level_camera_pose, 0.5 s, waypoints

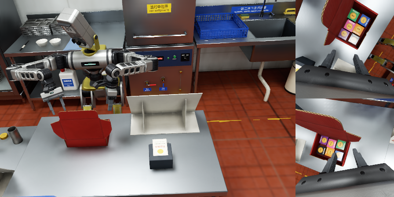R -528 844 1008, 25 88 -39, -87 3 -49, 50. L -251 828 1022, -22 97 -11, -28 5 96, 55. Base. Camera 1867, -3 61 79, 100 5 0
R368711502525588461413503451050 L437707506478597489472505596055 B500500500

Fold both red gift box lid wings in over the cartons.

R365701494530593480441502419050 L437709487475597493474500597055
